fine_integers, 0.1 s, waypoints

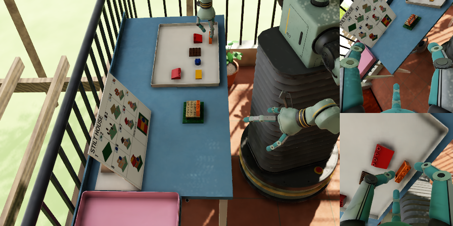R 333 -486 74, 0 0 -100, -94 34 0, 62, tips 0 -12 147, 46 26 147, -45 26 147. L 386 365 279, 57 -51 -64, -68 -73 -2, 142, tips 0 82 147, 71 -41 147, -71 -41 147. Base. Camera 805 1111 1332, -9 -65 -76, -97 23 -9
33270,-48614,7387,-18063,25681,34,6179,0,-1174,14666,4578,2586,14670,-4548,2595,14688,38620,36549,27885,24241,-9646,11449,14210,0,8201,14657,7110,-4103,14653,-7108,-4104,14654,0,0,0

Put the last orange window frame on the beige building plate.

33385,-48325,6370,-18061,25681,37,6152,0,-1170,14668,4610,2576,14710,-4521,2591,14690,38636,36541,27883,24232,-9639,11455,14210,0,8202,14656,7111,-4104,14652,-7110,-4105,14652,-23,-43,-2
